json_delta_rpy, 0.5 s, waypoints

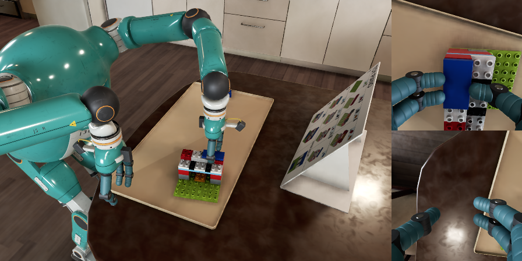R 454 -272 154, 0 -1 -100, -24 97 -1, 41, tips 0 -29 145, 12 29 147, -12 29 147. L 579 7 82, 1 1 -100, 23 -97 -1, 25, tips 0 22 130, 12 -20 131, -12 -20 131. Base. Camera 832 -648 722, -34 71 -62, 90 43 0

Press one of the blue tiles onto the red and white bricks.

{"right": {"position": {"x": 0.3, "y": 0.9, "z": -0.1}, "thumb": {"thumb_x": 0.0, "thumb_y": 0.7, "thumb_z": 0.0}, "index": {"index_x": 0.0, "index_y": 0.3, "index_z": -0.1}, "middle": {"middle_x": 0.0, "middle_y": -0.2, "middle_z": 0.1}}, "left": {"position": {"x": -0.2, "y": 0.3, "z": -22.6}, "rotation": {"roll": -0.5, "pitch": 0.3, "yaw": 0.6}, "grip": 0.08, "thumb": {"thumb_x": 0.0, "thumb_y": -16.1, "thumb_z": -8.4}, "index": {"index_x": 0.0, "index_y": 12.9, "index_z": -6.1}, "middle": {"middle_x": 0.0, "middle_y": 13.7, "middle_z": -6.5}}, "base": {"forward": 0.0, "left": 0.1, "turn_left": 0.0}}
